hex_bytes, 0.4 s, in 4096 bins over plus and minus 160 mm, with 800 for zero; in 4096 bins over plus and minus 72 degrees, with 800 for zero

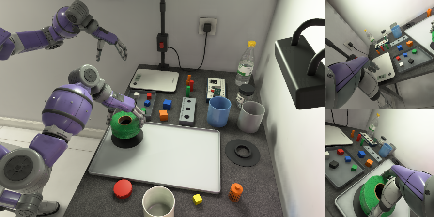R -134 572 598, -1 100 -2, 100 1 9, 96, tips 15 -15 122, 22 107 124, 4 103 126, -12 99 122. L -230 498 925, 0 100 0, -100 0 -9, 96, tips 15 12 123, 21 -106 124, 4 -106 125, -13 -107 122. Base. Camera 649, 0 65 76, 100 0 0

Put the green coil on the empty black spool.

80780499B8008008000FC800800800800800800800800800800800800800800800800800800000800800800800800800800800800800800800800800800
